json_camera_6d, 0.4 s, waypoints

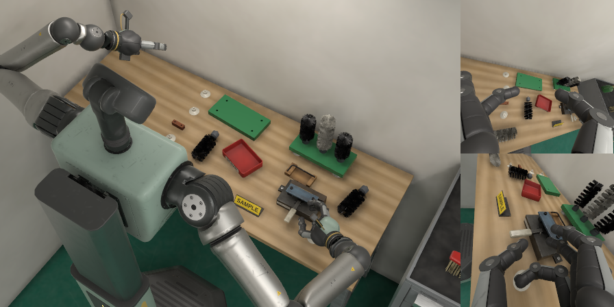R 245 194 1827, -37 -39 84, 71 -71 -1, 29, tips 0 -24 145, 23 31 146, 0 22 147, -23 -22 97. L -229 -336 1835, 74 -1 67, 66 17 -73, 55, tips 0 37 135, 23 -101 130, 0 -36 136, -23 -101 130. Base. Camera 1696, -3 -58 -81
{"right": {"position": [0.245, 0.194, 1.827], "rotation": [-0.599, -0.593, -0.539, 0.708, -0.706, -0.011], "gripper": 0.029, "thumb": [0.000, -0.024, 0.145], "index": [0.023, 0.031, 0.146], "middle": [0.000, 0.022, 0.147], "ring": [-0.023, -0.022, 0.097]}, "left": {"position": [-0.229, -0.336, 1.835], "rotation": [0.110, -0.985, -0.133, 0.660, 0.172, -0.731], "gripper": 0.055, "thumb": [0.000, 0.037, 0.135], "index": [0.023, -0.101, 0.130], "middle": [0.000, -0.036, 0.136], "ring": [-0.023, -0.101, 0.130]}, "base": [0.000, 0.000, 0.000]}

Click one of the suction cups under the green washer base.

{"right": {"position": [0.281, 0.256, 1.827], "rotation": [-0.333, -0.896, -0.293, 0.868, -0.413, 0.276], "gripper": 0.029, "thumb": [0.000, -0.025, 0.144], "index": [0.023, 0.031, 0.146], "middle": [0.000, 0.022, 0.147], "ring": [-0.023, -0.022, 0.098]}, "left": {"position": [-0.229, -0.336, 1.835], "rotation": [0.111, -0.985, -0.132, 0.661, 0.172, -0.731], "gripper": 0.056, "thumb": [0.000, 0.038, 0.135], "index": [0.023, -0.103, 0.129], "middle": [0.000, -0.036, 0.136], "ring": [-0.023, -0.103, 0.129]}, "base": [0.000, 0.000, 0.000]}
